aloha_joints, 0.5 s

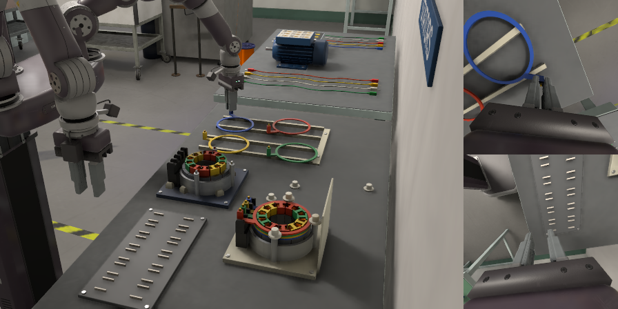R joints 25 20 25 101 0 34 65, 397 -342 189, 0 0 -100, 100 0 0, 30. L joints 42 59 20 66 1 35 5, 422 515 36, 1 0 -100, -75 67 -1, 11. Torso joints 817. Base. Camera 911 -1053 687, -26 85 -46, 96 29 -1
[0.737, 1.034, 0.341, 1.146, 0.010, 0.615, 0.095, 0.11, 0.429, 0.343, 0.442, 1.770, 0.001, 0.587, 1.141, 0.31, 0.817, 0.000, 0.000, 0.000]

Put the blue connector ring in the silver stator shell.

[0.698, 0.923, 0.381, 1.252, 0.006, 0.583, 0.178, 0.07, 0.431, 0.343, 0.442, 1.770, 0.002, 0.587, 1.139, 0.31, 0.817, 0.000, 0.000, 0.000]
